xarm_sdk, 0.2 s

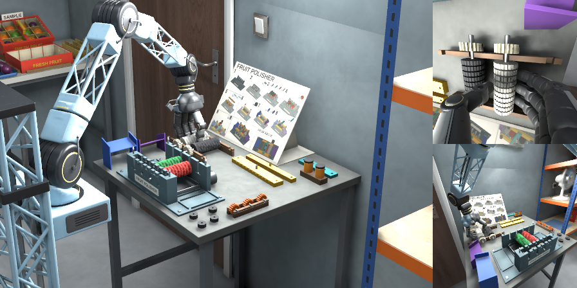R 738 214 38, -1 -24 -97, 4 97 -24, 42, tips 0 -34 176, 30 32 178, 0 32 178, -30 32 178. Base. Camera -761 -1801 1104, 57 72 -40, 78 -62 0
arm.set_servo_cartesian([737.8, 214.2, 37.9, -165.9, -0.2, 177.6])
arm.set_gripper_position(236)
arm.move_thumb(0.0, -34.0, 175.9)
arm.move_index(30.3, 31.7, 178.3)
arm.move_middle(0.0, 31.6, 178.1)
arm.move_ring(-30.3, 31.7, 177.9)
base.move(0.0, 0.0, 0.0)

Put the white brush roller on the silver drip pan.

arm.set_servo_cartesian([737.9, 214.4, 37.7, -165.8, -0.2, 177.6])
arm.set_gripper_position(138)
arm.move_thumb(0.0, -19.2, 171.9)
arm.move_index(30.3, 23.8, 176.3)
arm.move_middle(0.0, 24.7, 176.3)
arm.move_ring(-30.3, 25.8, 176.9)
